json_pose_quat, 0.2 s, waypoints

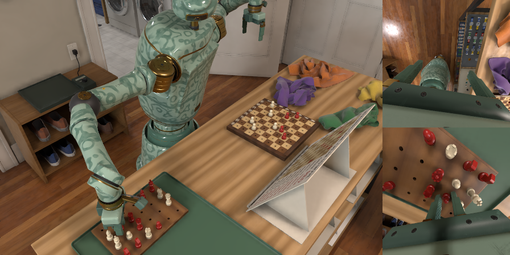R 283 -722 810, 0 0 -100, 50 -86 -1, 24. L 263 428 947, 1 0 -100, 89 -46 1, 110. Base. Camera 742 -1084 1630, -38 67 -64, 88 47 -3
{"right": {"position": [0.283, -0.722, 0.810], "rotation": [0.002, -0.965, -0.262, 0.001], "gripper": 0.024}, "left": {"position": [0.263, 0.428, 0.947], "rotation": [0.002, 0.856, 0.517, 0.002], "gripper": 0.110}, "base": [0.000, 0.000, 0.000]}

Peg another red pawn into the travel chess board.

{"right": {"position": [0.283, -0.723, 0.808], "rotation": [0.002, -0.965, -0.262, 0.002]}}
